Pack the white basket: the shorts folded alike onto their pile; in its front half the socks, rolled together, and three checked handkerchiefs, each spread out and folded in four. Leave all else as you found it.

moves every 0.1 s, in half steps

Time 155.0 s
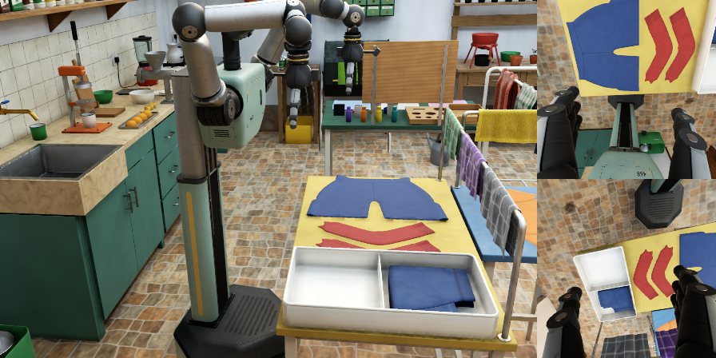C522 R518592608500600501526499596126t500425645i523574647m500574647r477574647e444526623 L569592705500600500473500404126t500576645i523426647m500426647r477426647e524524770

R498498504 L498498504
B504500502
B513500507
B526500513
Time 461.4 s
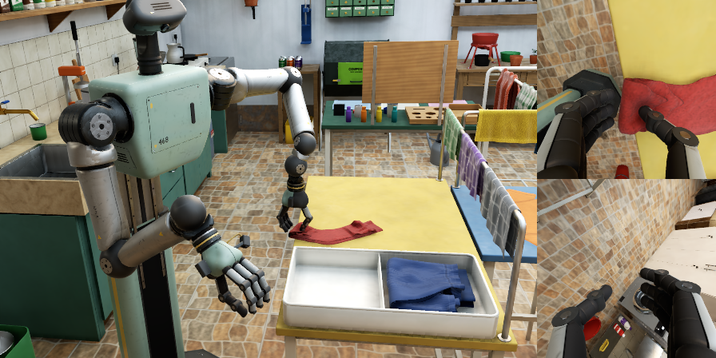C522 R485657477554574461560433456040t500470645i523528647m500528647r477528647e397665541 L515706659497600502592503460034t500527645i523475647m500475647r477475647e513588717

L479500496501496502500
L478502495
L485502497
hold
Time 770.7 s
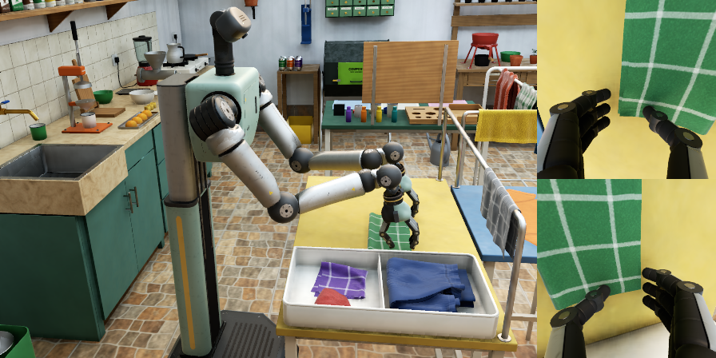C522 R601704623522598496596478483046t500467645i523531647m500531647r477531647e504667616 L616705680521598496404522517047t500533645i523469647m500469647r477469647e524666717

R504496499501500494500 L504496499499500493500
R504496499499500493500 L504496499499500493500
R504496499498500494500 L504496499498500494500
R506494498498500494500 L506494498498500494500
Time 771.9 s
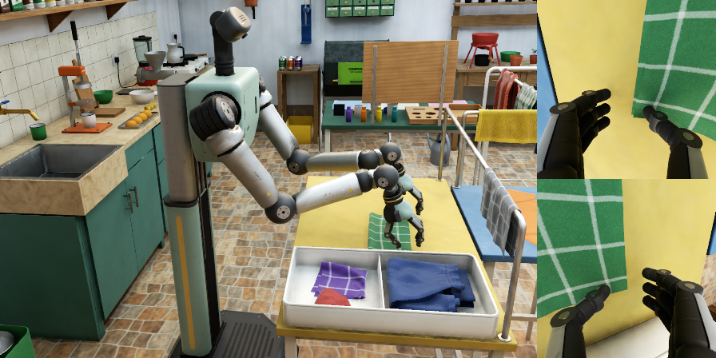C522 R605703622533594494593466484046t500467645i523531647m500531647r477531647e502668618 L621703679533594494407534516047t500533645i523469647m500469647r477469647e522667717

R498498501
hold
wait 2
R497480500t500497500i500503500m500503500r500503500 L497482500t500503500i500497500m500497500r500497500
R497462500t500496500i500504500m500504500r500504500 L497468500t500506500i500493500m500494500r500494500
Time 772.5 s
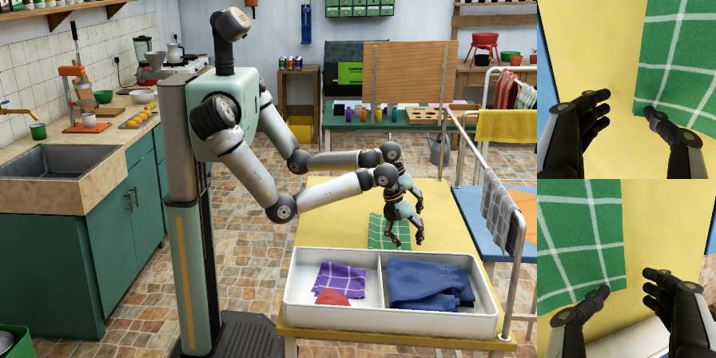C522 R606700622534594494593466484048t500466645i523532647m500532647r477532647e502668617 L621701679534594494407534516049t500534645i523468647m500468647r477468647e522667717

R498462501i500504500r500504500 L500462500t500509500i500490500m500491500r500490500
R497472500500498500500 L500466500r500492500
R497480500497486503500 L498472501499500496500m500495500
R496490498494476505500 L497476505500500490500
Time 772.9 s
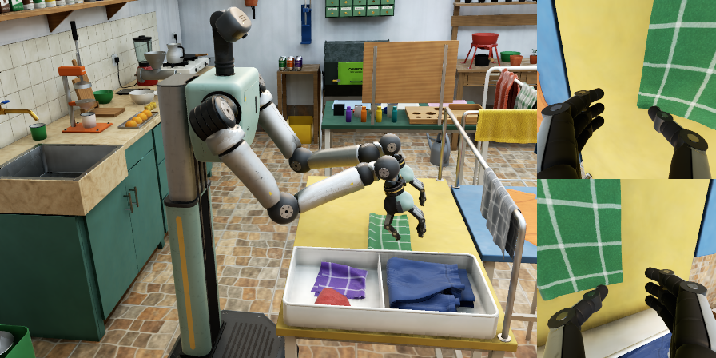C522 R605695622533594495594467491053t500464645i523535647m500535647r477535647e504667614 L621694679536593494408536516064t500541645i523460647m500460647r477459647e524666719

R493494498493470508500 L496478511498500488500
R492494499493468508500 L498480514497500487500
R490494498493468508500 L500482516497500487500
R488496497493468508500 L499484518498500488500
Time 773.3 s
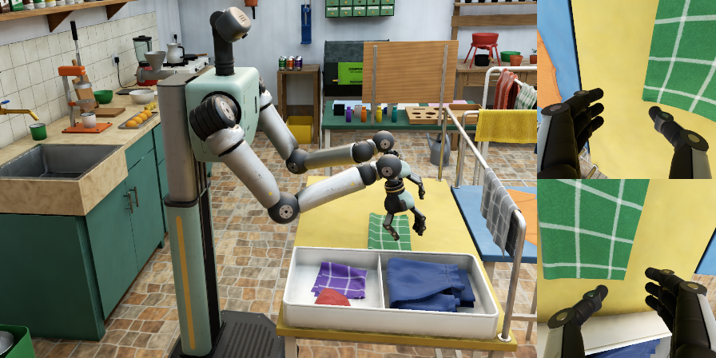C522 R604694621528596497595473516053t500464645i523535647m500535647r477535647e504667614 L621690682544589492412545515065t500542645i523459647m500459647r477459647e521669723

R486494496492468506500 L502482522498500488500
R485496497492468506500 L500482523498500488500
R485496497493468508500 L499482524498500488500
R485496497492468509500 L500484526497500487500
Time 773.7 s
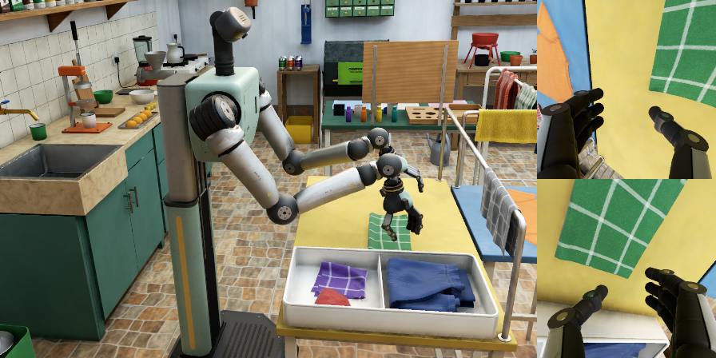C522 R601694620523597498589480540053t500464645i523535647m500535647r477535647e504667614 L622687687552585491417553515065t500542645i523459647m500459647r477459647e518671726

R485496497493470508500 L502484524498500488500
R486498496493470508500e505496493 L502482522498500488500
R486498496493468508500 L501482520498500488500
R488496497493468508500 L499480518497500487500
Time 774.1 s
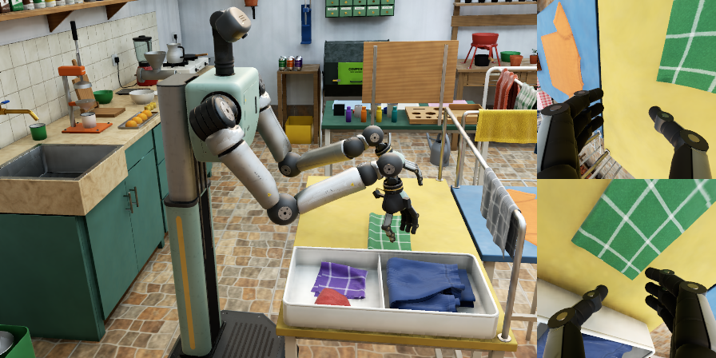C522 R598693619518598497578487562053t500464645i523535647m500535647r477535647e504667613 L623683692560580490422560514065t500542645i523459647m500459647r477459647e514673728

R486498498495468507500 L498478517497500487500
R488500497498468507500 L500476516497500487500
R488500497499468508500 L500476516498500488500
R489502496498468507500 L500476516498500488500
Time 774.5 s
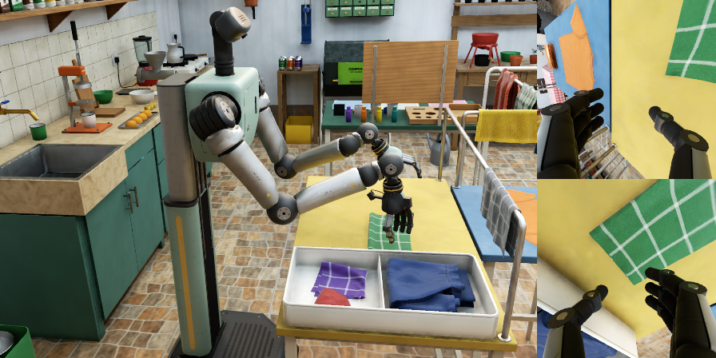C522 R595694619513599499561493579053t500464645i523535647m500535647r477535647e504667614 L623678695567573489428568513065t500542645i523459647m500459647r477459647e510675728

R489502496498468507500 L500476516497500487500e484504487
R488504497499468508500 L500474516497500487500e483504483
R488504497499468508500 L498472514497500487500e486504486
R489504499498468507500 L500472513497500487500e487504487
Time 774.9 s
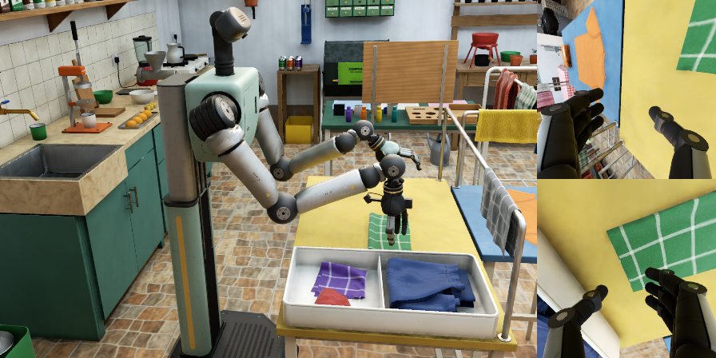C522 R593695618507600500540497592053t500464645i523535647m500535647r477535647e504667615 L623673699573567487434575511065t500542645i523459647m500459647r477459647e506677726

R488506497498466507500 L501472514499500486500e486502486
R489506496498468507500 L500472513500500487500e486500483
R489506496498468507500 L497472512498500488500e488502482
R490506498498470507500 L500472513498500488500
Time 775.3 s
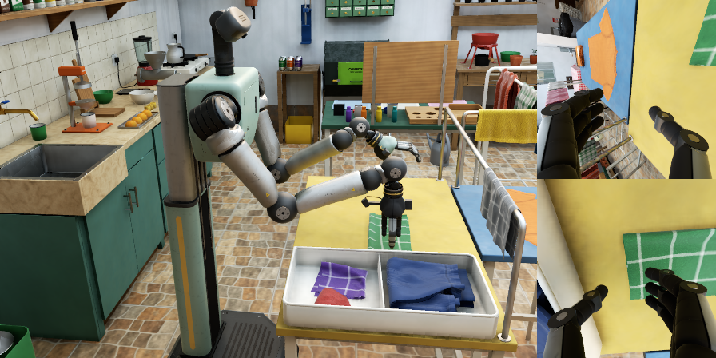C522 R591697617502600500515500599053t500464645i523535647m500535647r477535647e504667616 L624667702579559486442581511065t500542645i523459647m500459647r477459647e502677722

R492504499499482506500 L499482508498500491500
hold
hold
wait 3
L499498498
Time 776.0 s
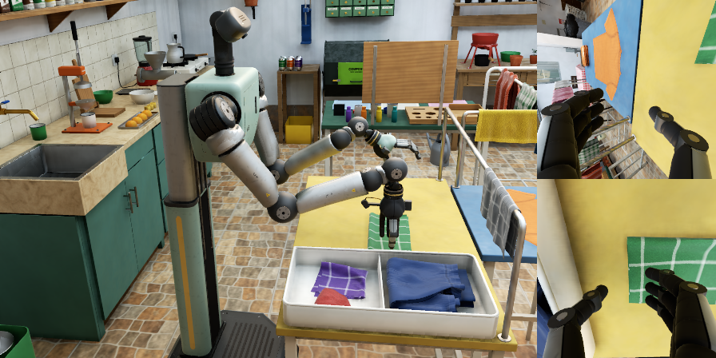C522 R590697617500600500510500599053t500464645i523535647m500535647r477535647e504667617 L624665702581557486444582510065t500542645i523459647m500459647r477459647e500678721

R500498500
hold
hold
hold
B500504500
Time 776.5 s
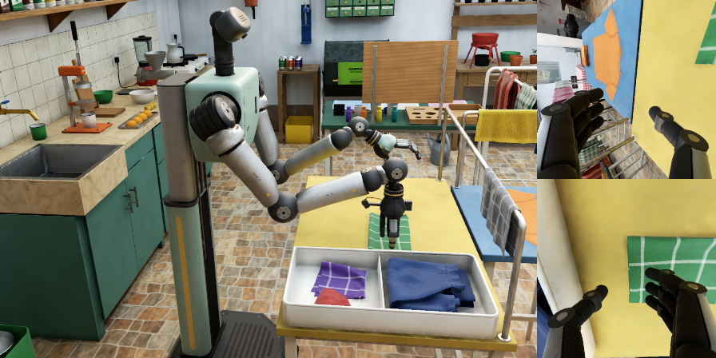C522 R591697617500600500510500599053t500464645i523535647m500535647r477535647e504667617 L624665702581557486444582510065t500542645i523459647m500459647r477459647e501678721

B500515500
B500530500
B500543500
B500552500
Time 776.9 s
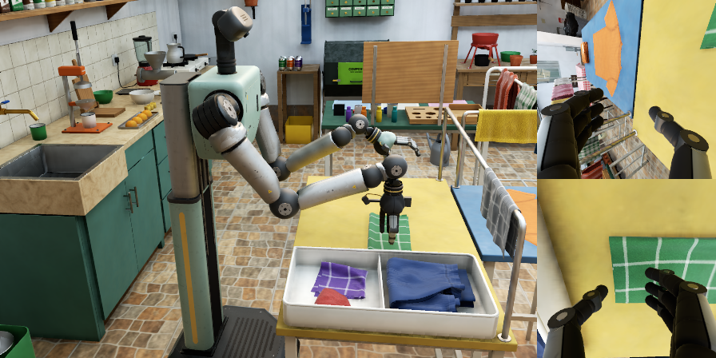C522 R592697628500600500510500599053t500464645i523535647m500535647r477535647e506667628 L626665713581557486444582510065t500542645i523459647m500459647r477459647e503678732

B500557501
B500553501
L497498497 B500545500
B500534500
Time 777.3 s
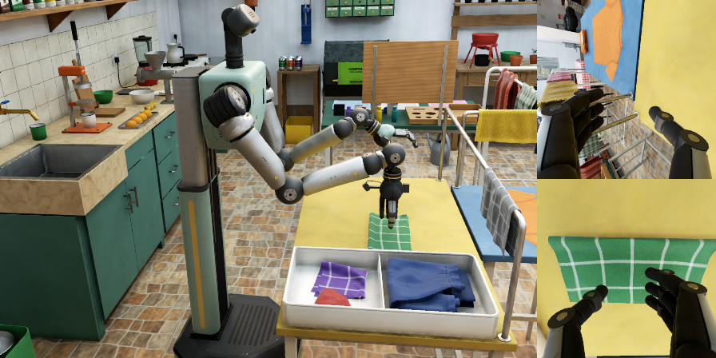C522 R597697653500600499510501599053t500464645i523535647m500535647r477535647e511667651 L630665738581557486444582510065t500542645i523459647m500459647r477459647e507678755

B500518500
R497500493502500499500
hold
hold
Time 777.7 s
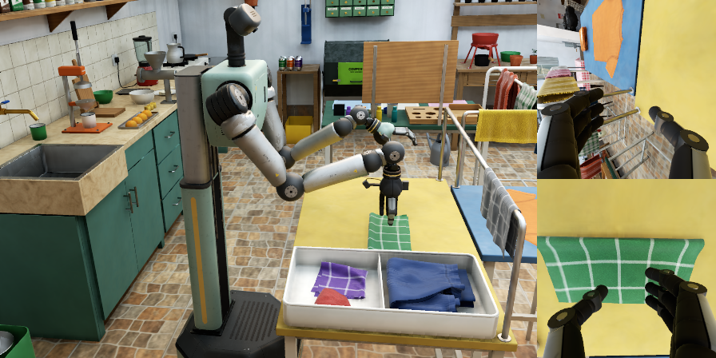C522 R598697656500600500510500599053t500464645i523535647m500535647r477535647e511667656 L631665741581557486444582510065t500542645i523459647m500459647r477459647e508678760

hold
hold
hold
hold
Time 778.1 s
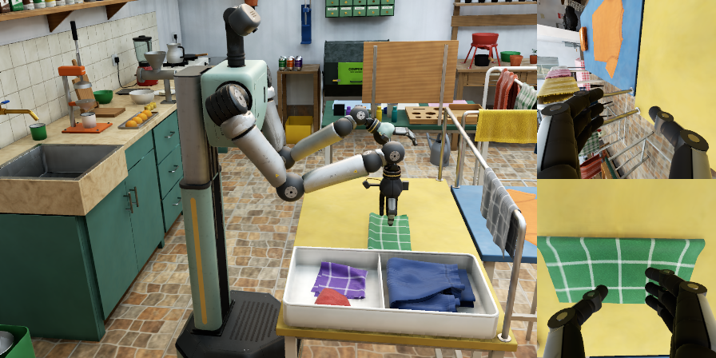C522 R598697657500600500510500599053t500464645i523535647m500535647r477535647e511667656 L631665742581557486444582510065t500542645i523459647m500459647r477459647e508678759

hold
hold
hold
hold
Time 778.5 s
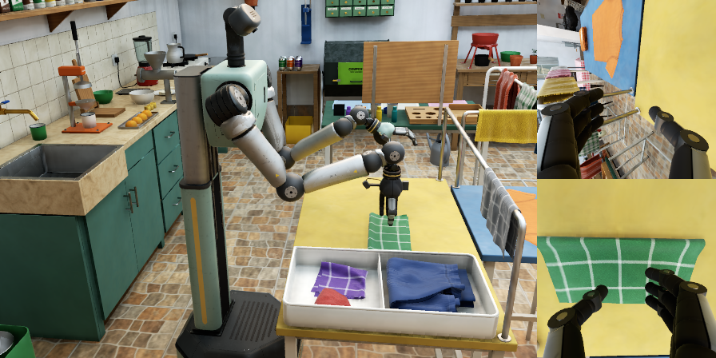C522 R598697656500600500510500599053t500464645i523535647m500535647r477535647e511667656 L631665741581557486444582510065t500542645i523459647m500459647r477459647e508678759

L500490500500500497500
L503478495499498493500
L505464491501496489500e518498529
L507452487500496484500e525498547
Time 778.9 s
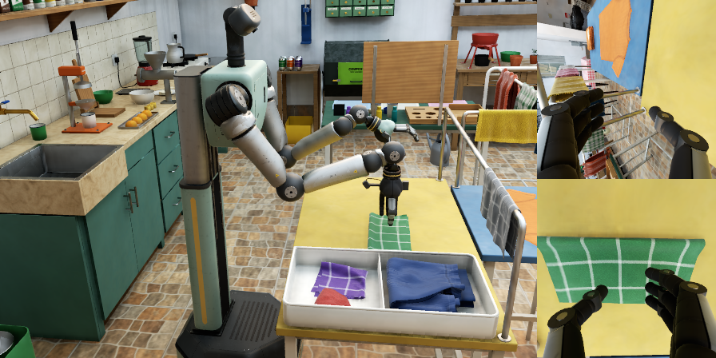C522 R598697656500600500510500599053t500464645i523535647m500535647r477535647e511667656 L632660740585552488449585509065t500542645i523459647m500459647r477459647e509678763

L505444483499496480500e527496553
L500442477500498477500e529492559
L496442473500498474500e531488567
L490448472498500476500e532482572
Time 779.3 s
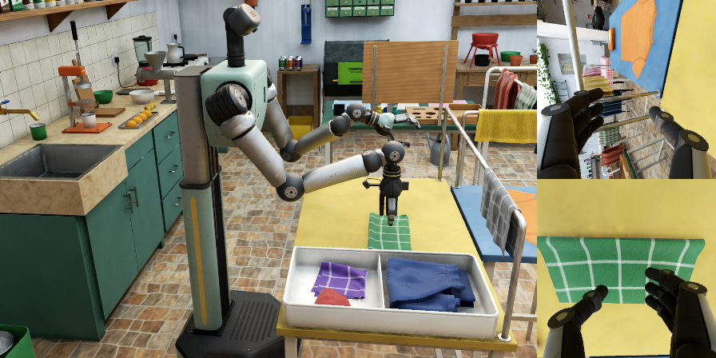C522 R598697656500600500510500599053t500464645i523535647m500535647r477535647e511667656 L633647735593536489465593508065t500542645i523459647m500459647r477459647e516676777

L480460472497502477500e530478579
L474472474497502477500e529474584
L471486483495504478500e525468585
L467498491495504481500e520462586
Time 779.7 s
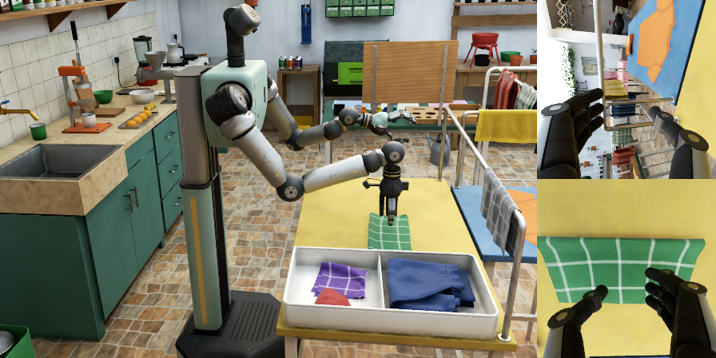C522 R598697656500600500510500599053t500464645i523535647m500535647r477535647e511667656 L629642730597521487479598506065t500542645i523459647m500459647r477459647e522670795

L466510502496504485500e517458582
L466518512496504488500e514456578
L468524518495504491500e509458569
L472524523497502493500e506460559
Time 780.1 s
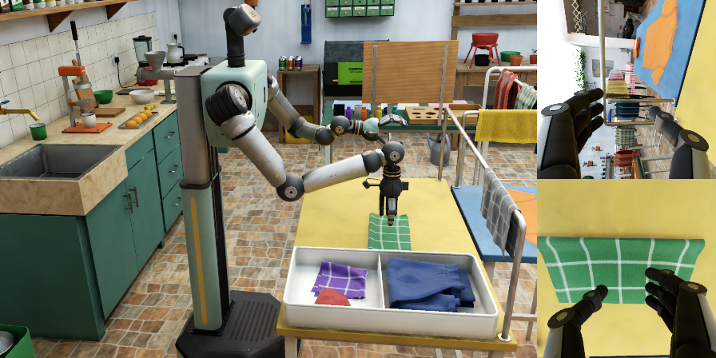C522 R598697657500600500510500599053t500464645i523535647m500535647r477535647e511667656 L621646733598511484489599503065t500542645i523459647m500459647r477459647e525661813

L476522524e503464549
L480518523499500498500e501470540
L484514518499500498500e501478530
L489508512499500498500e501486517
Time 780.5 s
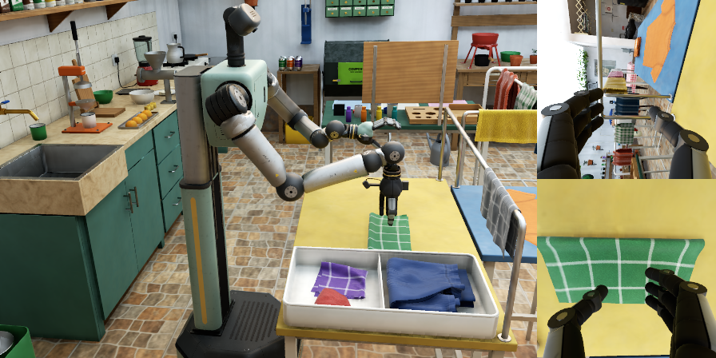C522 R598697657500600500510500599053t500464645i523535647m500535647r477535647e511667656 L617651738598509483491600502065t500542645i523459647m500459647r477459647e525654822

hold
hold
hold
hold
R496510495500502500500
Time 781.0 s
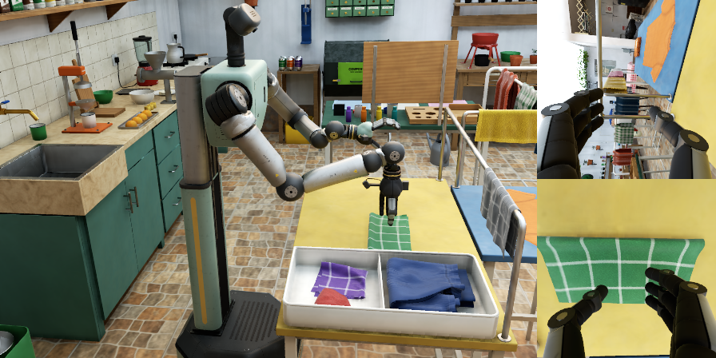C522 R598697656500600500510500599053t500464645i523535647m500535647r477535647e511667656 L617651738598509483491600501065t500542645i523459647m500459647r477459647e525653822

R497522493502506499500
R498524491503508500500
R498522491503506500500
R497520493502506499500
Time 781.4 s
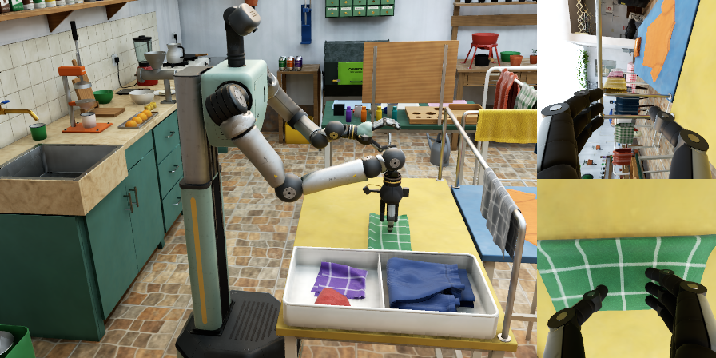C522 R598703655500600501515499599053t500464645i523535647m500535647r477535647e510667656 L617651738598509483491600501065t500542645i523459647m500459647r477459647e525653822

R496518495502506499500
R499512496503506500500
R499510498
R499508498500502500500 L497498500
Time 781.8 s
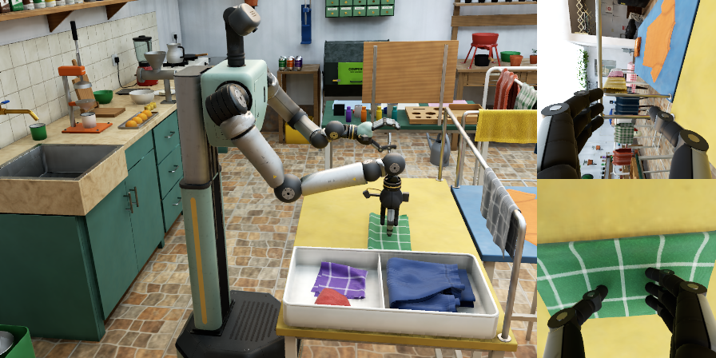C522 R598706654500600503519497598053t500464645i523535647m500535647r477535647e509668656 L617651738598509483491600501065t500542645i523459647m500459647r477459647e525653822

R497508500
R499506498
R499506498
hold
